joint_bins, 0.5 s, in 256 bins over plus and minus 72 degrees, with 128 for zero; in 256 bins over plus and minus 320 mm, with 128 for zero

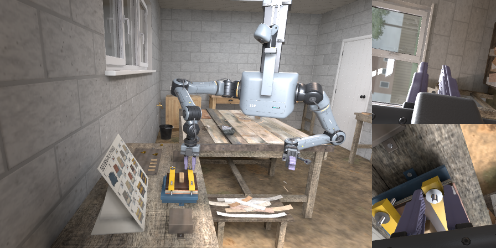R joints 96 49 -116 95 -68 2 126, 493 -320 100, 0 0 -100, -17 99 0, 30. L joints -29 35 -54 127 61 8 -87, 327 172 139, 100 0 -1, -1 -1 -100, 20. Torso joints 438. Base. Camera 1501 65 597, -90 -37 -24, -39 92 3

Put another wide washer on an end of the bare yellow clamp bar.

131 130 130 131 124 129 129 107 128 128 128 128 128 128 128 54 128 128 128 128
